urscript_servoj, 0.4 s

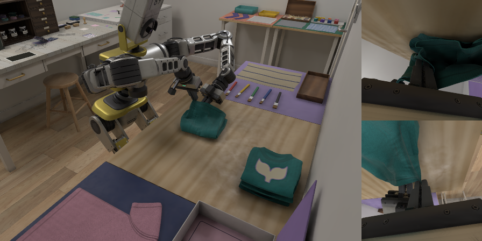R joints 116 14 -100 119 -80 49 8, 299 101 90, 7 46 -88, -99 -10 -13, 3. L joints 103 64 -117 122 -36 42 104, 336 91 42, -13 -82 -55, 99 -16 0, 4. Torso joints 239. Base. Camera 909 -738 660, -53 64 -56, 77 64 1
servoj([2.0276, 0.2459, -1.7429, 2.0774, -1.3971, 0.8623, 0.1388]) # right
rq_move(249) # right
servoj([1.8050, 1.1197, -2.0460, 2.1231, -0.6268, 0.7345, 1.8189]) # left
rq_move(247) # left
set_torso([0.239])
set_base([0.000, 0.000, 0.0000])

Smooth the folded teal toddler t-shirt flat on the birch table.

servoj([2.0230, 0.2410, -1.7475, 2.0738, -1.4044, 0.8578, 0.1408]) # right
rq_move(245) # right
servoj([1.7956, 1.1104, -2.0373, 2.0956, -0.6142, 0.7490, 1.8032]) # left
rq_move(238) # left
set_base([0.000, 0.000, 0.0001])
